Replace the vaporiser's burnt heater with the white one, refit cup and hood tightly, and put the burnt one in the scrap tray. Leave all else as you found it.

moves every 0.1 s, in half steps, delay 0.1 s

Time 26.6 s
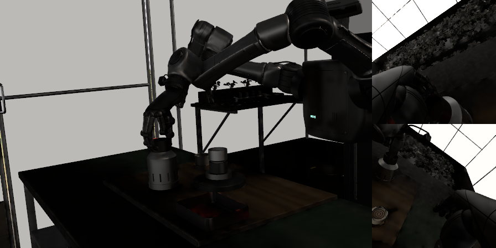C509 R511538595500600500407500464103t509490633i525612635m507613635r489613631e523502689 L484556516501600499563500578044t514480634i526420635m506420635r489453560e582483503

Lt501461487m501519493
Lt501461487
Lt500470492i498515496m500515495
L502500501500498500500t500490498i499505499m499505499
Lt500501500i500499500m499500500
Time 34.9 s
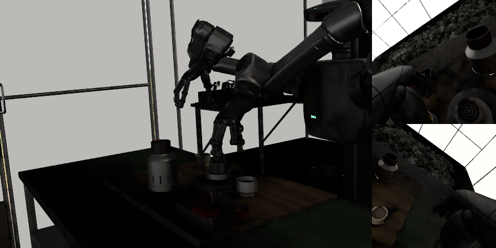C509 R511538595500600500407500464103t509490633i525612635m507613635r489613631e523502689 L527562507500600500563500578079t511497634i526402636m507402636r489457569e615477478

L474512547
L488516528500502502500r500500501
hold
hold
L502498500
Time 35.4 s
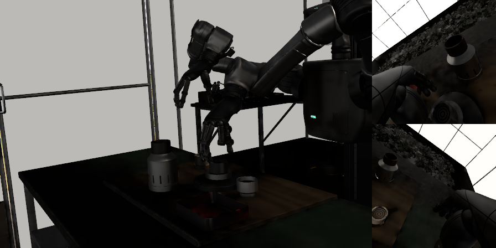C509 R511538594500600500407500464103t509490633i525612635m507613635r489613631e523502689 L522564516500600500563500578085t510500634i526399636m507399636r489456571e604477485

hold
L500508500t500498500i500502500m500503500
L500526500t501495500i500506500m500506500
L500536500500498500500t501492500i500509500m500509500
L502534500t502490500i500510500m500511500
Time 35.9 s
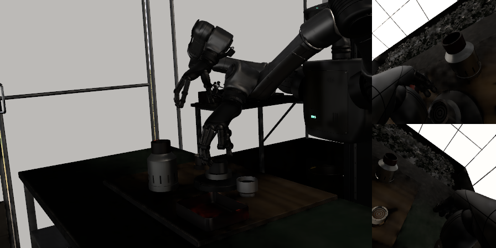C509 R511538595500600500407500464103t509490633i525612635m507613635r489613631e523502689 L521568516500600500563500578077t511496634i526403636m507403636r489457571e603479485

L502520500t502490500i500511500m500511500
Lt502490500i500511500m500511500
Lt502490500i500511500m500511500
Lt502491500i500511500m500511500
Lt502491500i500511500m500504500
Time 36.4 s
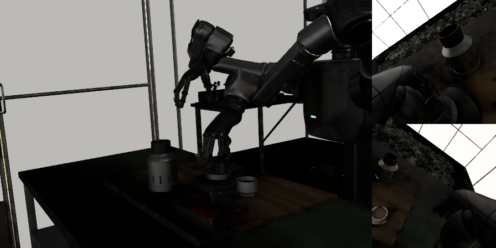C509 R511538595500600500407500464103t509490633i525612635m507613635r489613631e523502689 L521572516500600500563500578046t513482634i526419636m507419636r489457571e601482485

Lt500495499i499504499m499505498
Lt501479495i498510497m499511495r500500497
L502500501t503465490i497517495m499518493
Lt504461488i497519495m500520493r500500497
Lt504460487i497521494m500521493r500500497
L502496501t504460487r500500497
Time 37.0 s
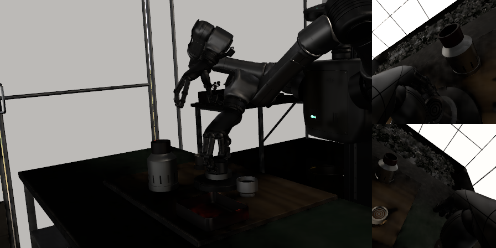C509 R511538594500600500407500464103t509490633i525612635m507613635r489613631e523502689 L521572516500600500563500578042t514480634i526422635m506421635r489457569e601482484

L500490502t504461487r500500497
L500486502t504461487m499522492r500499497
L502480501t504461487r500499497
L502486501t504461487r500499497e501490506
L502494500t503461487m500521492r500499497
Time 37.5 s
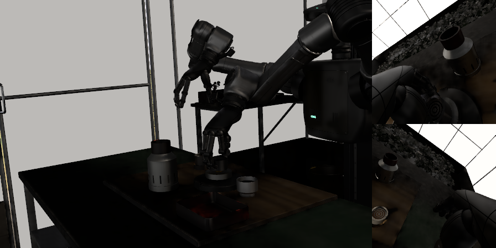C509 R511538595500600500407500464103t509490633i525612635m507613635r489613631e523502689 L521570516500600500563500578042t514480634i526422635m506422636r489456564e601481485

Lt503461487
Lt503461487r500499499
Lt503461487r500499499
Lt503461487
Lt503461487
Lt503461487
Lt503461487
Lt503461487
Lt503461487
Lt503461487
L502494500t502463488i498520495m500520493
L502480493t501467490i498518495m500518494
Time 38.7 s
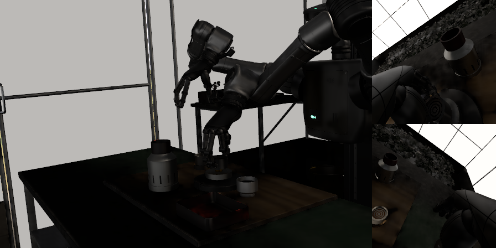C509 R511538595500600500407500464103t509490633i525612635m507613635r489613631e523502689 L521569516500600500563500578042t514480634i526422635m507422636r489454560e602480485

L500466484t501470492i498516496m500516495
L496470458t501472493i497515496m499515495
L494482432t500474494i497514497m499514496
L491494412t500475494i498513497e530512472
L489502402t500476494m500513496e526516473
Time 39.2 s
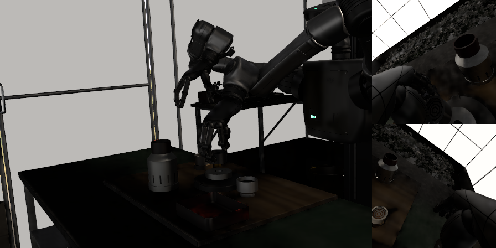C509 R511538595500600500407500464103t509490633i525612635m507613635r489613631e523502689 L520564506500600500563500578043t513480634i526422635m507422636r489454560e607479482

L488506400t500476494e522522474
L489506402t500477495e519524477
L489506402t500477495i498512497e516524480
L489508404t500477495m500512496e510522483
L490514406t500477495e503526485
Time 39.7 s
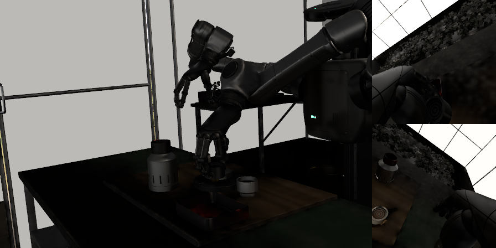C509 R511538594500600500407500464103t509490633i525612635m507613635r489613631e523502689 L516565479501600501563499578043t513481634i527422635m507422636r489454560e614484475

L489520412t500477496e497528488
L492532432t500477495i498511498m500512497e491532490
L496540458t500476495e488530493
L500536482t500476495m500511497
L501526498t500476495
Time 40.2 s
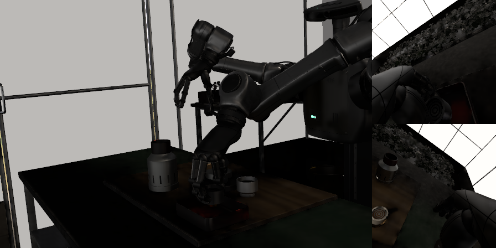C509 R511538594500600500407500464103t509490633i525612635m507613635r489613631e523502689 L513573458501600501563499578043t513481634i526422635m507422636r489454560e614491471

L501510504t500476495
L501502504t500477495
Lt500477495
Lt500477495
Lt500482497i499509499m500509498
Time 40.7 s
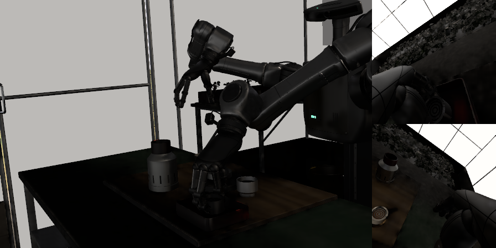C509 R511538594500600500407500464103t509490633i525612635m507613635r489613631e523502689 L513577457500600500563500578043t513481634i526422636m507422636r489454560e614493471

Lt500494499i499503499m500503499
L502500501500498500500t500501500i500499500m500499500
hold
L500496502i500499500m500499500
L500478502t500501500i500499500m500499500
L501456506500502500500t500503500i500497500m500497500
L502442524t499506500i500492500m500492500r500501503
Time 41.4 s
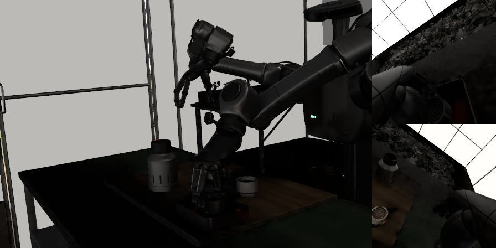C509 R511538594500600500407500464103t509490633i525612635m507613635r489613631e523502689 L513576458500600500562500579047t513483634i526420636m507420636r489454560e614492471

L502442549t499507500i499490500m500490500r500502506e499468515
L502460578t499509500i499489500m500489500r500503507e488470519
L499480599t499509500i499489500m500490500r500502507e479478522
L499492605t498510500i500489500m500490500r500500505e469482526
L499498607m500493500e464482529
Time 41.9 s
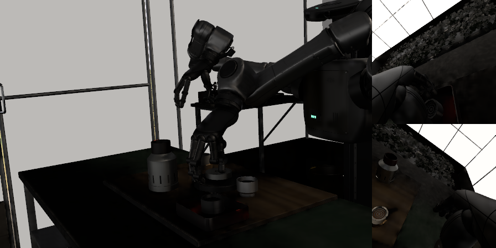C509 R512538594500600500407500464103t509490633i525612635m507613635r489613631e523502689 L513564473500600500563500578072t511494634i526406636m507406636r489457568e614485475

L499500607t500503500r500500502e460486530
L501498607e457488533
L501498607t500499500e454488538
L499498607m500499499e451488543
L499498607e450490547
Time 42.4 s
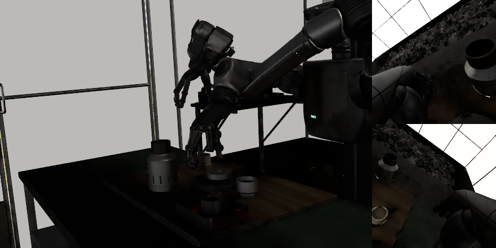C509 R511538594500600500407500464103t509490633i525612635m507613635r489613631e523502689 L513564503500600500562500578085t510500634i526399636m507399636r489457571e604480483

L501498607e451490551
L501500605e449490553
L501498605e448492558
L499498605e450494564
L501502605e451498568
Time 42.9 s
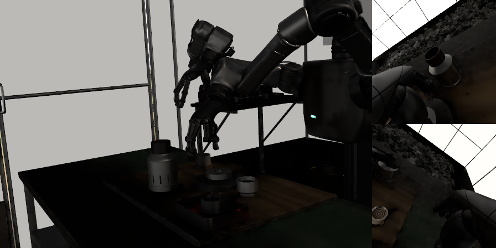C509 R511538595500600500407500464103t509490633i525612635m507613635r489613631e522502689 L513564532500600500562500578085t510500634i526399636m507398635r489457571e591476498

L501506598e454502565
L501510590e457506562
L501518565
L502524541
L502516518
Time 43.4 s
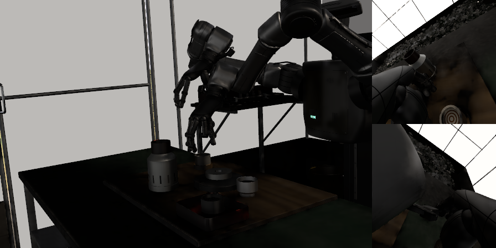C509 R511538595500600500407500464103t509490633i525612635m507613635r489613631e523502689 L513567557500600500562500578085t510500634i526399636m507398635r489457571e579476515

hold
L502498500
hold
L502502500t500499500m500502500
L501518498t501496500i500504500m500506500
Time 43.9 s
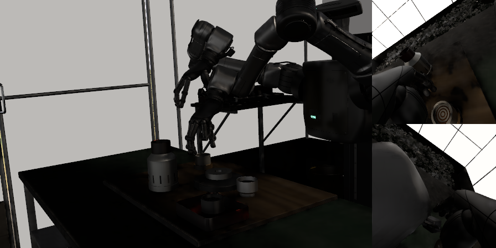C509 R511538595500600500407500464103t509490633i525612635m507613635r489613631e523502689 L513569560500600500563500578085t510500634i526399636m507398635r489457571e578478517

L500532498t501493500i500507500m500509500
L500534500500502502500t502490500i500510500m500510500
L502528500t502489500i500510500m500511500
L504514499t502490500i500511500m500511500
Lt502490500i500511500m500511500
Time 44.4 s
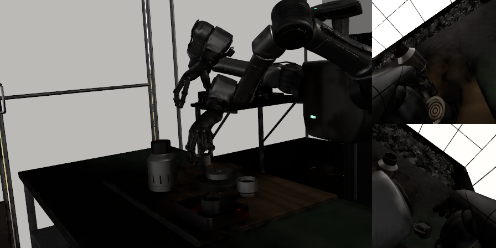C509 R511538595500600500407500464103t509490633i525612635m507613635r489613631e523502689 L512577560500600500563500577060t512488634i526411636m507412635r489457571e575482516

Lt502490500i500511500m500511500
Lt502491500i500511499m500511500
Lt500501500i500502500m500501500
Lt501486497i499506498m500506497r500500499
Lt503470493i498513497m499512495r500500497
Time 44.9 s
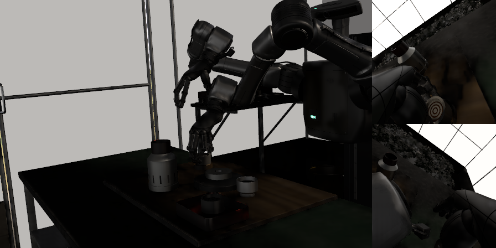C509 R511538595500600500407500464103t509490633i525612635m507613635r489613631e523502689 L512577560500600500563500577046t513483634i526421636m507421636r489457571e575483516

Lt504459487i498519495m499518493
Lt504461488r500500497
L502494500t504460487i497522494m499521493r500500497
L502480500t504461487r500500497
L502462493t504461487r500499497e512478499
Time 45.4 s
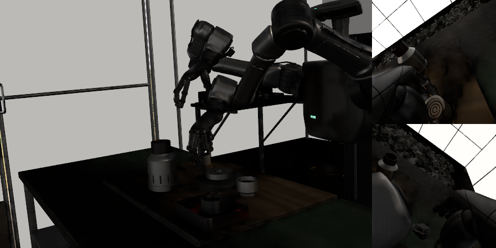C509 R511538595500600500407500464103t509490633i525612635m507613635r489613631e523502689 L512577560500600500563500577042t514480634i526422635m506421635r489457567e575483516

L509452471t504460487r500499497e526470481
L515450443t504460487r500499497e539472458
L520462415t504460487r500499497e550482436
L523474398t504460486e556492427
L526482393t504460486r500499498e558498426
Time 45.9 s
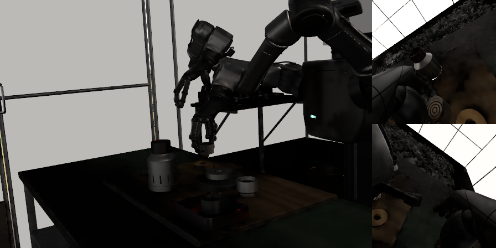C509 R511538595500600500407500464103t509490633i525612635m507613635r489613631e523502689 L515566545500600500563500577042t514480634i526422635m505422635r489455562e584475507

L526486395t503460487m501520493r500499499e559502430
L523492402t503460487r500498499
L522500412t503460487
L515512437t503460487
L509518463t503460487
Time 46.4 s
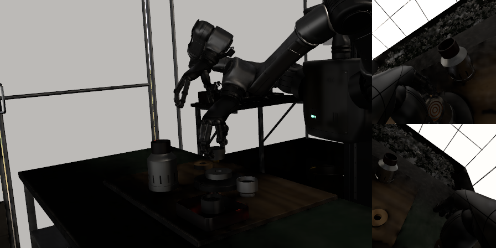C509 R511538595500600500407500464103t509490633i525612635m507613635r489613631e523502689 L521564519500600501563500577042t514480634i526422635m507422635r489453560e601476488

L504512485t503460487
L503504495498498500500t503460487
L502498501t503460487
Lt503460487
Lt503460487
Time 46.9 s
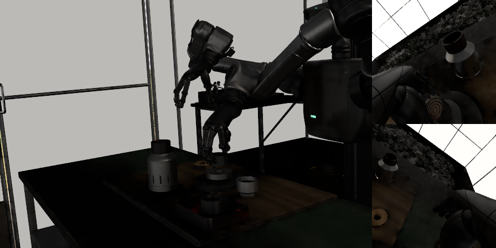C509 R511538595500600500407500464103t509490633i525612635m507613635r489613631e523502689 L521567515500600500563500578042t514480634i526422635m507422635r489453560e603479485

Lt503460487
L502500500t503460487
L502504501t503460487
L502506501500506500500t503460487
L500506502500516500500t503460487i497521495
L502506500500520500500t503460487e510506489
L502506500502522500500t503460487
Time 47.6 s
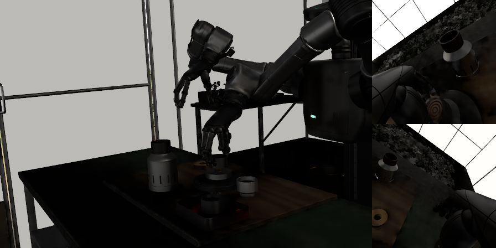C509 R511538595500600500407500464103t509490633i525612635m507613635r489613631e523502689 L521569516500600500567500574042t514480634i526422635m507422635r489453560e603480484

L502506501500522500500t503460487
L502508501500522500500t503460487
L502510500500518500500t503460487
L502510500t503460487
L502508501t503460487i498521494
